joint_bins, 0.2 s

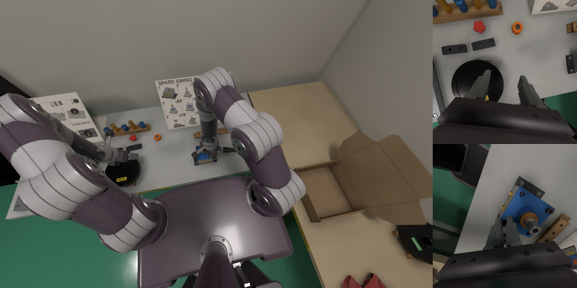R joints -25 48 24 108 -41 0 118, 350 -54 91, 1 1 -100, 78 62 1, 12. L joints 35 30 35 107 103 19 23, 397 338 165, 36 -14 -92, -35 -94 0, 60. Torso joints 896. Base. Camera 5 -11 892, 45 -9 -89, -20 -98 0

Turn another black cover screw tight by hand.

128 129 127 128 129 128 129 72 128 128 128 128 128 128 128 163 128 128 128 128
